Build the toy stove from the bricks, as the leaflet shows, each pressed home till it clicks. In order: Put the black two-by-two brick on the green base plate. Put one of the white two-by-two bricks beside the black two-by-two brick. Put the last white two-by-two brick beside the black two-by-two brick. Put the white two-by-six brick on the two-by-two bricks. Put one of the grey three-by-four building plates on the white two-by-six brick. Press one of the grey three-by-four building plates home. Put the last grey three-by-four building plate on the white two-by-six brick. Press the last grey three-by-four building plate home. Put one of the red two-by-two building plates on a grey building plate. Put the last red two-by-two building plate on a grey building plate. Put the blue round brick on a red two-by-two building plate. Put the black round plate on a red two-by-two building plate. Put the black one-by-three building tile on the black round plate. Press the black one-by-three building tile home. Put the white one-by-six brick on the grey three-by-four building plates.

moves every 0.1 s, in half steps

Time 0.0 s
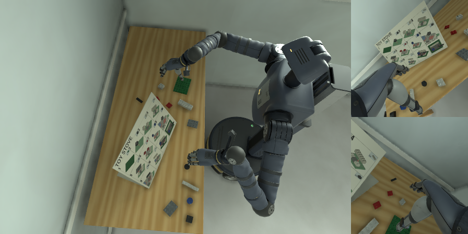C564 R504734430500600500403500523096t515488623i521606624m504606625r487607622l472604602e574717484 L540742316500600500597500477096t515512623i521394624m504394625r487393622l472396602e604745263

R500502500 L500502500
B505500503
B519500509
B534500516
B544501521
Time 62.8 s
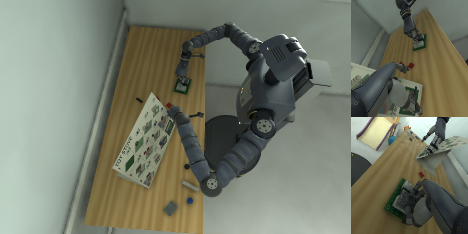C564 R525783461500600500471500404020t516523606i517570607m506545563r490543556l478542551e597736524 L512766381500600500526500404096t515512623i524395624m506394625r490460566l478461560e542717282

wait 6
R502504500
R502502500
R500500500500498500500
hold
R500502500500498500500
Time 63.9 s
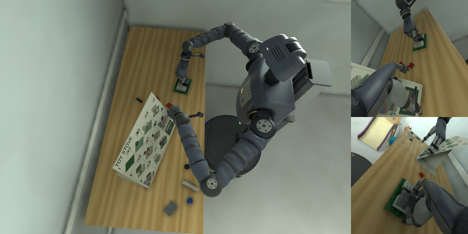C564 R525783461500600500472500404020t516523607i517570607m506545563r490543556l478542551e597736524 L512766381500600500526500404096t515512623i524395624m506394625r490460566l478461560e542717282

R502506500
hold
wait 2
R500510502
R500516502
R500516500500500500500
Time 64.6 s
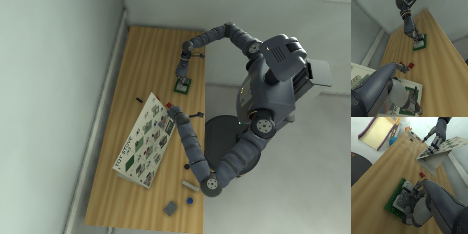C564 R525783461500600499472499404020t516523606i517570607m506545563r490543556l478542551e597736524 L512766381500600500526500404096t515512623i524395624m506394625r490460566l478461560e542717282

hold
hold
R501508502t500504500i501495499
R501504502t500501500i500498500
R500502500t500499500i500501500
R500498500t500497500i500502500
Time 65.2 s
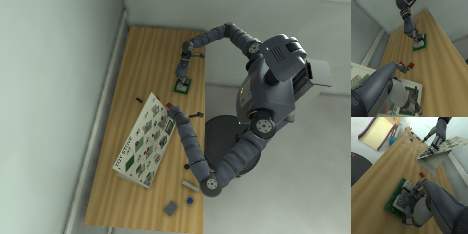C564 R525783461500600500472500404020t516523606i517570607m506545563r490543556l478542551e597736524 L512766381500600500526500404096t515512623i524395624m506394625r490460566l478461560e542717282

R500490500t499496500i499504500
R499482496t498492504i498509505m500499504r500499502l500499502
R494478474t499489511i499515516m500500506r500498506l501497503
R489476454t499487516i499512517m500500506r500499504l501498505
R487484447t502490513m500500506r500497504l500499503
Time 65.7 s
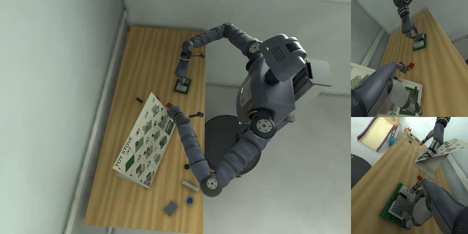C564 R524778456500600499472499404042t515509618i515587622m506544569r490542560l479539554e594736523 L512766381500600500526500404096t515512623i524395624m506394625r490460566l478461560e542717282

R487494453t501495506i500503503m500499505r500498504l500500502
R493506471t501499501l500500502
R498516491t500499500m500500502r500500502
R500522500r500500502l500500502
R501530502
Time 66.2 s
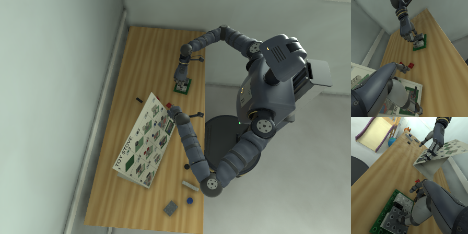C564 R522778449500600500472500404049t516503624i515590625m506544574r490540565l478539558e589738520 L512765381500600500526500404096t515512623i524395624m506394625r490460566l478461560e542717282

R501536502500500500500t499500500r500501501l501500502
R503542505t498501501r500501501
R502544507
R502544507t498502501
R502546509
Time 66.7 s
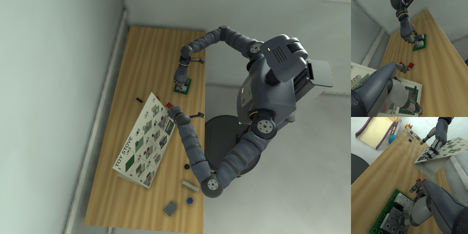C564 R522779448499600503472503404051t516501624i515590625m506544574r490540566l479539560e588739519 L513765380500600500526500404096t515512623i524395624m506394625r490460566l478461560e542717282

Rt498503501
Rt497504501
Rt497505501
Rt496505501
hold
Rt496505501
Rt496506501
hold
hold
Rt495507501
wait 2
Rt495507501
R502544509
Rt495508500
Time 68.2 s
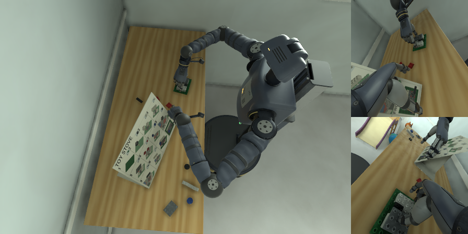C564 R522779448500600505471505404050t516502625i515590625m506544574r490540566l479539560e587738519 L513765380500600500526500404096t515512623i524395624m506394625r490460566l478461560e542717282

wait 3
Rt496508501
Rt496509501
hold
Rt497509501
hold
hold
Lm500501500
Rt498510501 Li498500500m499517499
Li495500500m499544487
Li493500500m500556463
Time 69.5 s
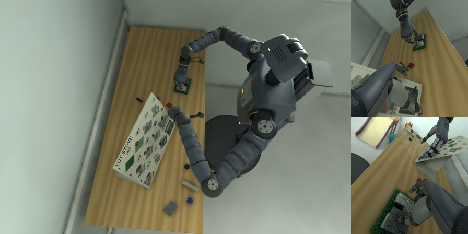C564 R522780448500600505471505404050t516502624i515590625m506544574r490540566l479539560e587738519 L513765380500600500526500404092t515512623i521394624m505417623r490460566l478461560e542717282

Rt498510502 Li494500500m501539456
Rt499510502 Lm501516470
hold
Rt499510501 Lm500501493
hold
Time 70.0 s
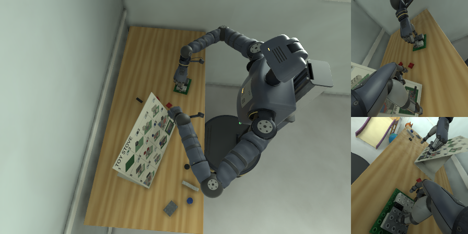C564 R522779448500600505471505404049t516503625i515590625m506544574r490540566l479539560e587738519 L513765380500600500526500404072t515512623i515395624m506456578r490460566l478461560e542717282

Lt500494502i500502501
R502536507t499510500 L493506488500498500500t500484501i500511501
R502524507 L492508467500496500500t500483498i500512501
R502510507e516494508 L492510444500492500500t500488495i500512496
R503498503t499508500 L492510428500488500500t500490489i500512488
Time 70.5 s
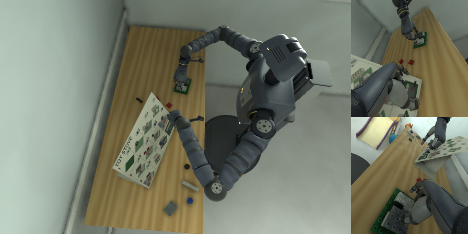C564 R522779449501600504472504404046t517506625i515590625m506544574r490540566l479539560e588738520 L511766374499600500530500404046t516494621i515410625m506456574r490460566l478461560e548717277

R501480502491502502500 L492512411500486498500t500490485i500513483
R500464508493506502500t499500500 L492514401500486498500t500492489i501510487
R495460530498514501500t499493500 L490512394500486500500t499495497i500503500m500500499r500500499l501500499
R488464555498520500500t499492499 L492512395500486500500t500500499i500499499m501500500r499500500l501500500
R482472578498522500500 L491514397498486500500t500499499i501504497r499500500
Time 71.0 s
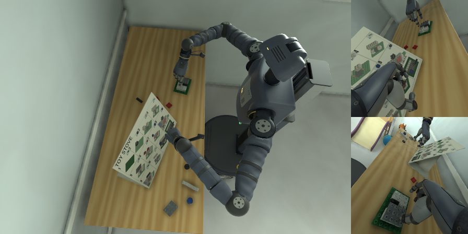C564 R521770455500600500463500407046t515506625i515590625m506544574r490540566l479539560e592733523 L509769347500600501542501409029t515483609i516423611m506456574r490460566l479461559e568714264

R480482594500520500500 L491514397498486500500t501491497i502512493m500500498r500500498l500499498
R479490600500520500500t500499500 L490514394500486500500t500500499i500500499m499500500r501500500l500499500
R478494602500522500500 L490514394500486500500t500501499l500500501
R480496596500522500500 L490514394500488500500t500503500i499494502m500500501r500500501
R482498588502522500500 L490516394500488500500
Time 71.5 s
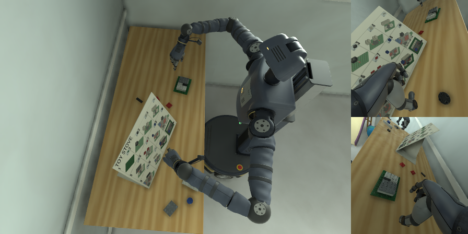C564 R516766482500600499445499416049t515503624i515590625m506544574r490540566l479539560e601728527 L507771318500600501553501415026t516482607i516425607m506456574r490460566l479461560e584710258

R483498574502518500500 L490516394498486500500
R487500559500512500500 L491516397498486500500
R493502535500508500500 L491516397500486500500
L492518395500486500500e520500495
Re500492502 L492520395500486500500e513504499
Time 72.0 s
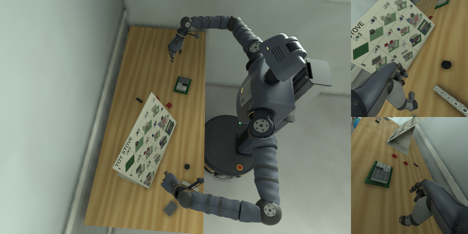C564 R513766495500600500436500423049t515503624i515590625m506544574r490540566l479539560e603727528 L504775290500600500564500423026t516482607i516424608m506456574r490460566l479461560e592708256

L489520396500486500500
L490524402498486500500
R500504500 L494530412498486500500
L494532433498488500500
L495536455498492500500
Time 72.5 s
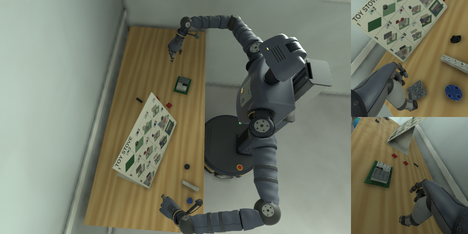C564 R513766495500600500436500423049t515503624i515590625m506544574r490540566l479539560e603726528 L502781266500600500573500431027t516482607i516424608m506456574r490460566l479461560e591709257

L498528477
L500512492500498502500
hold
L501502502500500500500
hold
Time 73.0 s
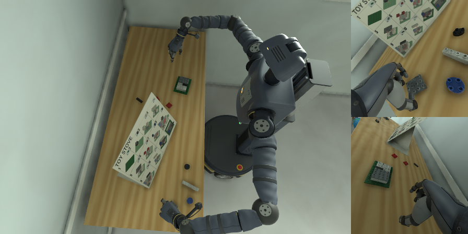C564 R513766495500600500437500423049t515503624i515590625m506544574r490540566l479539560e603726528 L502784263500600500574500433027t516482607i516424608m506456574r490460566l479461560e590709257

L500508502
L502514507500502500500
L502522507
L501526502
L500524500
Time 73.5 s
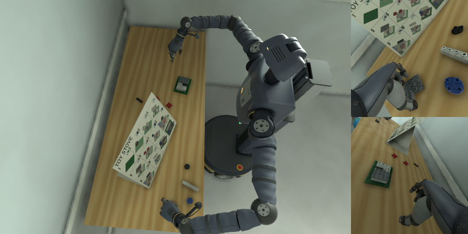C564 R513766494500600500437500423049t515503624i515590625m506544574r490540566l479539560e603726528 L502788264500600500573500432027t516482607i516424608m506456574r490460566l479461560e589710257

L500520500
L500514498
hold
L500502500
hold
Lt500497500i500502500
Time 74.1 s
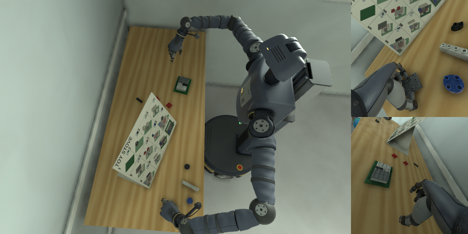C564 R513766494500600500437500423049t515503624i515590625m506544574r490540566l479539560e603726528 L502791263500600500574500432026t516482607i516425608m506456574r490460566l479461560e588710257

Lt501495500i501505500
Lt500498500i500501500
Lt500498499i500502499l500500499
Lt500496499i500504499m500500497r500500497l501500497
L500500500
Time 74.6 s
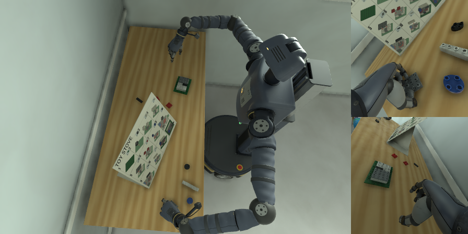C564 R513766494500600500437500423049t515503624i515590625m506544574r490540566l479539560e603726528 L502791263500600500574500432019t516477606i517429607m506456572r490460564l479461558e588710257

L500494500t501496499i501504499m500500497r500500497l501499497
L502484507t501496499m500500497r500500497l501500497
L508472517t501495499i501505499m500500497r500500497l500500498
L513462528500502500500m500500497r500500497l500500498
L516454541500504500500m500500497r500499497l500500498
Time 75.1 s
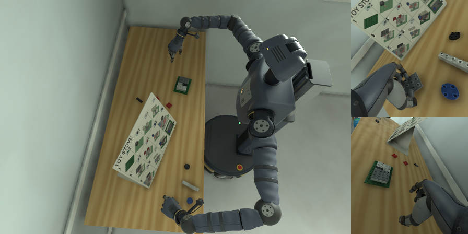C564 R513766494500600500437500423049t515503624i515590625m506544574r490540566l479539560e603726528 L504783268500600500573500432019t517476607i517429608m506456567r490460560l479460554e592708256

L518452560500508500500t500494498i501506498m500500497l500499498
L519450579500510498500m500500497r500499498l500499498
L520454592500514498500m500500497
L519460596500514500500
L516468599500516500500i501507498m500499499r499499499l500499499e500506498
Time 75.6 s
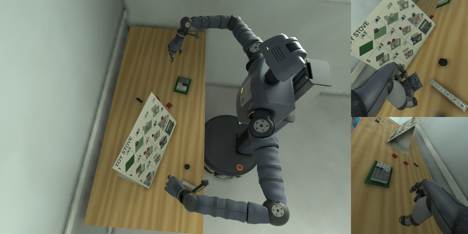C564 R513766495500600500437500423049t515503624i515590625m506544574r490540566l479539560e603726528 L508772288500600499566500425019t517476607i517429608m506456563r490459557l478459552e598705256

L514472600502516500500
L513474602502518500500r500499499
L513480604500518498500r500498499
L511482604500518498500
L511484604502518500500
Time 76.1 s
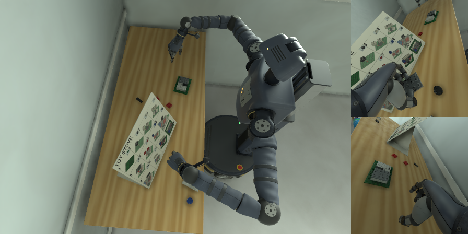C564 R513766495500600500437500423049t515503624i515590625m506544574r490540566l479539560e603726528 L512764319500600500551499414019t517477607i517429608m506455563r490457556l478458551e591708257

L510486606502520500500
L510488606500520500500
L508490605500518500500
L508492605502518500500
L508492607502520500500e414516536
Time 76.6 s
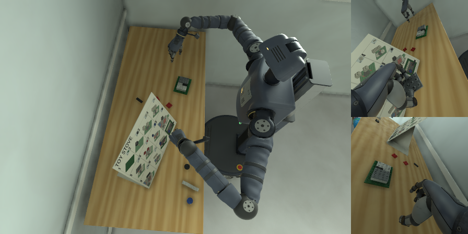C564 R513766494500600500437500423049t515503624i515590625m506544574r490540566l479539560e603726528 L515761347500600500535500406019t517477607i517429608m506455563r490457556l478458551e573713261

L508496607500520500500e411508541
L508498607500520500500e408508553
L506498607500520500500
L506500607502520500500
L506502605502520500500
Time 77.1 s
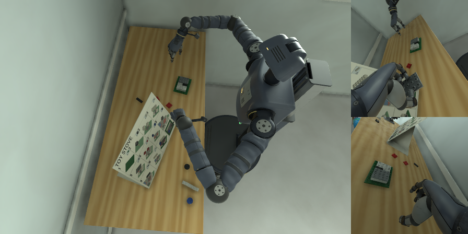C564 R513766494500600500436500423049t515503624i515590625m506544574r490540566l479539560e603726528 L516760377500600500517500401019t517477607i517429608m506455563r490457556l478458551e548716276

L508504605502520500500
L508506607500520500500
L506508607500520500500
L506510607502520500500e443500595
L506514605502520500500e452502601
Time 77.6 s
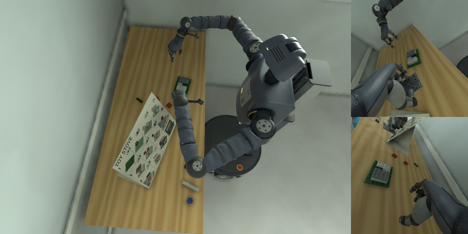C564 R513766495500600500437500423049t515503624i515590625m506544574r490540566l479539560e603726528 L518761406501600500498500400019t517477607i517429608m506455563r490457556l478458551e529719301

L506514605501520502500e459506603
L506518605501520502500
L507522603500518500500
L507528601500518500500
L508534599502518500500
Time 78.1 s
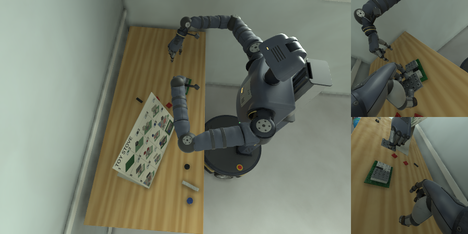C564 R513766495500600500437500423049t515503624i515590625m506544574r490540566l479539560e603726528 L520767434501600499479499402019t517477607i517429608m506455563r490457556l478458551e521723330

L509540587502516500500
L506544572501514502500e504512573
L506546549501510502500e506512549
L505544528e507518531
L503538513
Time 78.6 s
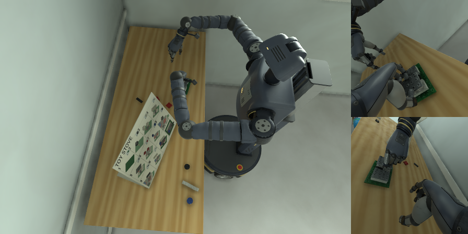C564 R513766495500600500437500423049t515503624i515590625m506544574r490540566l479539560e603726528 L522778449500600500471500404019t517477607i517429608m506455563r490457556l478458551e523729348

L501532504
L502520500
hold
L500504498
hold
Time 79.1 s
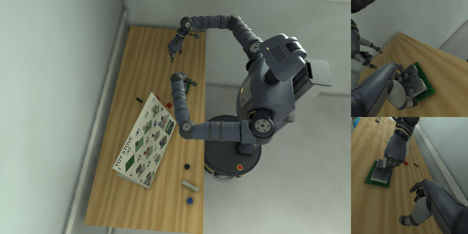C564 R513766495500600500437500423049t515503624i515590625m506544574r490540566l479539560e603726528 L522782449500600500471500404019t517477607i517429608m506455563r490457556l478458551e523731348

hold
L500504500500504500500
L500508502500506500500
L500512502
L500514500500502500500
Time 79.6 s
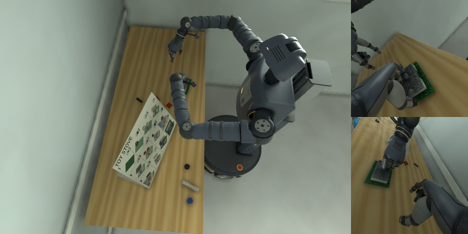C564 R513766495500600500436500423049t515503624i515590625m506544574r490540566l479539560e603726528 L522783449500600500468500405019t517477607i517429608m506455563r490457556l478458551e524732349

L500510500
L500506500
hold
Lt499493498i501507497
hold
L500510500
L498516500
hold
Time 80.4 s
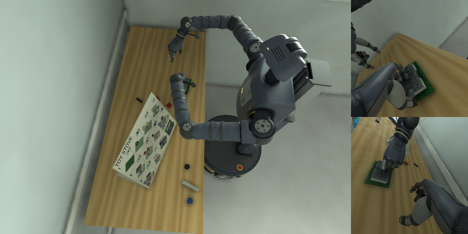C564 R513766494500600500437500423049t515503624i515590625m506544574r490540566l479539560e603726528 L522784449500600500468500405020t517477606i517430607m506455563r490457556l478458551e524733349

hold
L500510500t499494499i501506498
L500506498t499498500i500503500
L500502498t500501500i500499500
L500498500t500502500i500498500
L500490500t500504500i500496500
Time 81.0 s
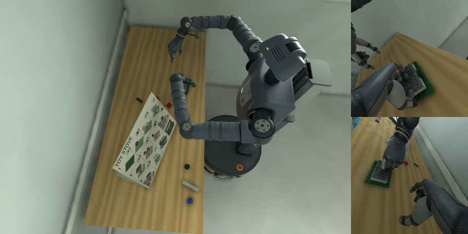C564 R513766495500600500436500423049t515503624i515590625m506544574r490540566l479539560e603726528 L522783449500600500468500405021t517478606i517429607m506455563r490457556l478458551e524733349

L501482504t499507502i499493502m500501503r500501502l500501501
L509478523t498511510i498486514m500501506r500504504l501503503
L518476544t499513516i499488517m500500506r500501505l501502505
L520482552t501511514m500500506r500501503l500501503
L519492546t502507507i500496504m500500505r500500502l500500502
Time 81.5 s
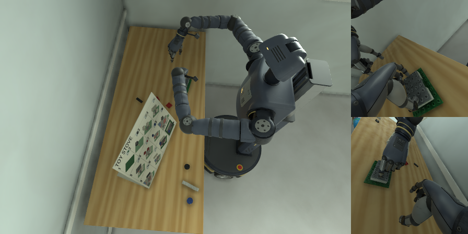C564 R513766495500600500436500423049t515503624i515590625m506544574r490540566l479539560e603726528 L525778457500600500468500405045t516494622i515412624m506456570r490459561l478461555e524730357

L512506526t500501502r500500502l500500502
L502516509t499500501i500498501m500500502r500500502e502498509
L498522500r500500502l501500502
L499528498t499500500r500500502l501500502
L499536498t499500500r500500502
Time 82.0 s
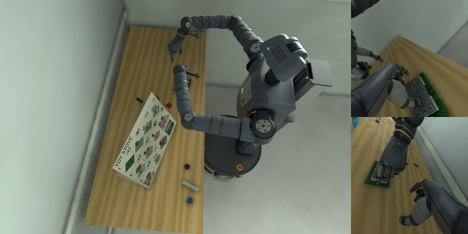C564 R513765494500600500437500423049t515503624i515590625m506544574r490540566l479539560e603726528 L527778461499600500468500405050t517498624i515409625m506456574r490459564l479461558e525729361

L497542495500500498500t498499500r500500502l500500501
L495544495l500500501
L496544493t498497501
L494544492
L494544492t498496501
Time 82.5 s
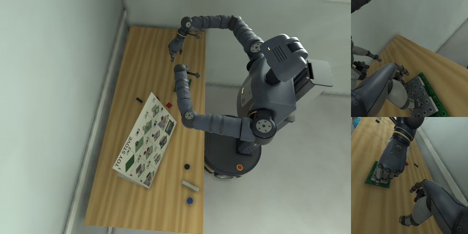C564 R513765494499600500436500423049t515503624i515590625m506544574r490540566l479539560e603726528 L527780461499600497468497405052t515499624i515410626m506456574r490459566l479461560e526729363

Lt498495501
Lt498494501
L492540490t499494500i500503497
L492532492t500490494i500511483
L494520492t501486485i501511483
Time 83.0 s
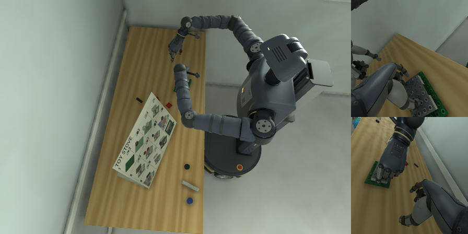C564 R513765494500600500437500423049t515503624i515590625m506544574r490540566l479539560e603726528 L526780460498600496468495405042t517495621i515420615m506456574r490459566l479461560e526729362

L497506497t500487484i501509488
L500484500t500489489i501510497
L499464496506492500500t501489495i501510499
L495460486504480501500t501490499i501506500e485466471
L482466466502466499500t500498500i500503500
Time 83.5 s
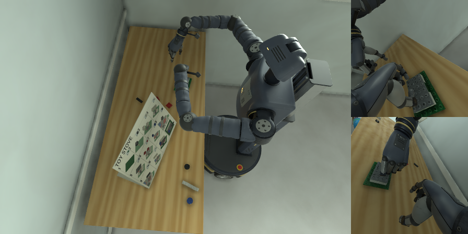C564 R513766494500600500437500423049t515503624i515590625m506544574r490540566l479539560e603726528 L525774458499600500478500403016t517475607i517432608m506456574r490459566l479461560e524727358

L467476444500454498500t500501500i500501500
L457488425500450500500t500501500
L453498416500450500500t500497500
L450508411500450500500t500498499i501503499
L450514413498450500500t500497500i500501500
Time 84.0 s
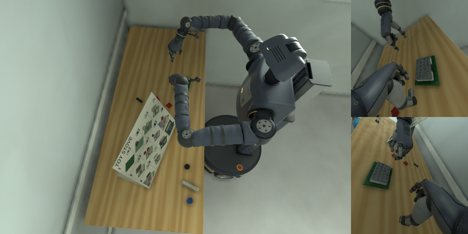C564 R513766495500600500437500423049t515503624i515590625m506544574r490540566l479539560e603726528 L513772437500600500524501403014t517474606i518434608m506456574r490459566l479461560e521722336

L450518413498450500500t500498499i500502499
L451524415500450500500t500499500i499499500e510498428
L458534423500450500500i500499500e513510441
L465542435500452500500e513518456
L477548459498460500500
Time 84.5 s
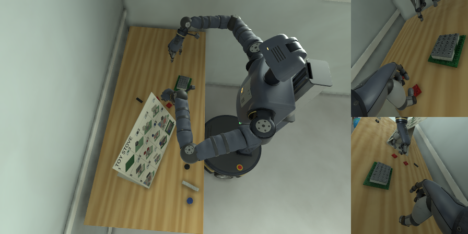C564 R513766494500600500436500423049t515503624i515590625m506544574r490540566l479539560e603726528 L502780417500600501565501424013t517473606i517433608m506456574r490459566l479461560e524725318

L487548480498472500500
L495532495500486500500
hold
hold
hold
L502514500498498500500
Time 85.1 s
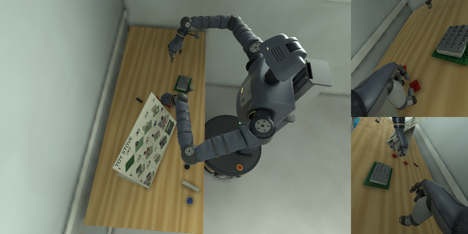C564 R513766494500600500437500423049t515503624i515590625m506544574r490540566l479539560e603726528 L501785416500600500571500430013t517473606i517433608m506456574r490459566l479461560e525729318

L502528500
L500532500
L500528498
L500516498
hold
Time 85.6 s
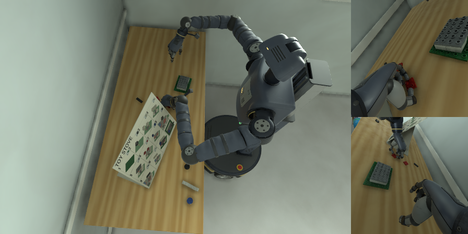C564 R513766494500600500437500423049t515503624i515590625m506544574r490540566l479539560e603726528 L501791415500600499572499431013t517473606i517433608m506456574r490459566l479461560e526733318

L500502500
hold
Lt500496500i500504500
Li500505500
Lt501496500
Li501505500
Lt500502500i500501500
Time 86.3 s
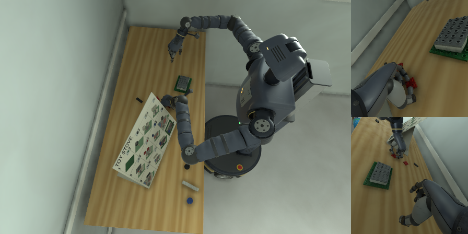C564 R513766495500600500437500423049t515503624i515590625m506544574r490540566l479539560e603726528 L501791416500600500572500431008t517470607i518437608m506456574r490459566l479461560e526733318

Lt500500499i500503499l500500499
Lt500496498i501504498m500500497r500500497l501500498
Lt500493498i501507497l501500497
Lt501494498m500500497r500500497
L500500500t501494497m500500497r500500497l501500497
